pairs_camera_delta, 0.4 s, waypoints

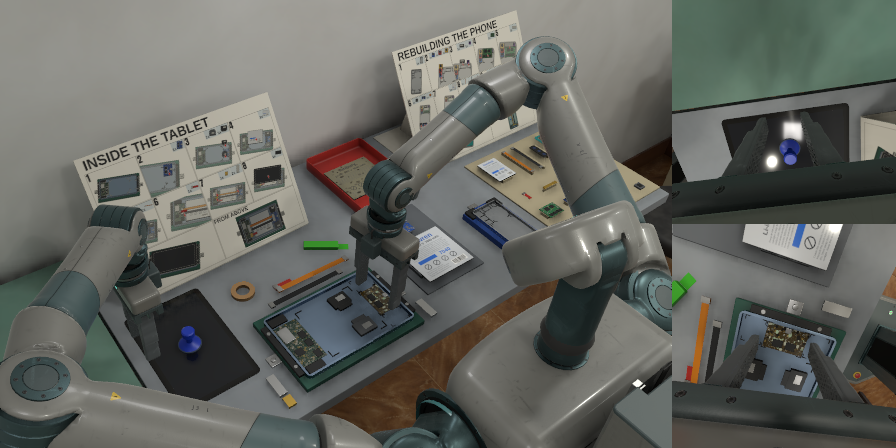R 81 127 1333, -4 74 67, 71 50 -51, 76. L -332 202 1191, -3 75 66, -59 -55 59, 50. Camera 1022, 3 -75 -66

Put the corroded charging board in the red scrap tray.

R: position x=+3 y=+13 z=+13 rotation rx=-0.7 ry=+6.7 rz=+5.2 grip=-1 | L: position x=+0 y=+0 z=+0 rotation rx=+0.0 ry=+0.0 rz=+0.1
